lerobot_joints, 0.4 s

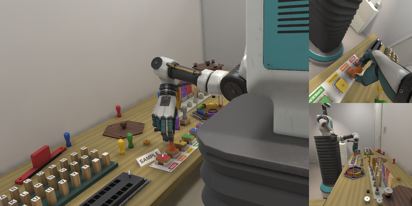R joints 32 18 67 52 -112 -103, 461 -289 86, 0 0 -100, -28 96 0, 32, tips 15 23 124, 23 71 125, 6 70 125, -10 40 66, -21 39 60. Torso joints 451. Base. Camera -100 547 546, 56 -76 -32, -82 -56 -10
{"j1.pos": 32.4, "j2.pos": 18.4, "j3.pos": 66.7, "j4.pos": 52.2, "j5.pos": -111.9, "j6.pos": -103.2, "grip.pos": 33, "thumb_x.pos": 14.8, "thumb_y.pos": 23.4, "thumb_z.pos": 123.9, "index_x.pos": 23.4, "index_y.pos": 70.5, "index_z.pos": 124.7, "middle_x.pos": 6.2, "middle_y.pos": 70.4, "middle_z.pos": 125.0, "ring_x.pos": -9.7, "ring_y.pos": 40.1, "ring_z.pos": 66.2, "little_x.pos": -21.1, "little_y.pos": 38.9, "little_z.pos": 59.6, "t1.pos": 450.9, "forward.pos": 0.0, "left.pos": 0.0, "turn_left.pos": 0.0}

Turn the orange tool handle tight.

{"j1.pos": 32.4, "j2.pos": 18.4, "j3.pos": 66.8, "j4.pos": 52.3, "j5.pos": -111.9, "j6.pos": -102.8, "grip.pos": 26, "thumb_x.pos": 14.8, "thumb_y.pos": 27.4, "thumb_z.pos": 123.9, "index_x.pos": 23.4, "index_y.pos": 67.5, "index_z.pos": 124.7, "middle_x.pos": 6.2, "middle_y.pos": 65.4, "middle_z.pos": 125.0, "ring_x.pos": -9.7, "ring_y.pos": 40.1, "ring_z.pos": 66.2, "little_x.pos": -21.3, "little_y.pos": 39.3, "little_z.pos": 59.3, "t1.pos": 450.9, "forward.pos": 0.1, "left.pos": 0.0, "turn_left.pos": 0.0}
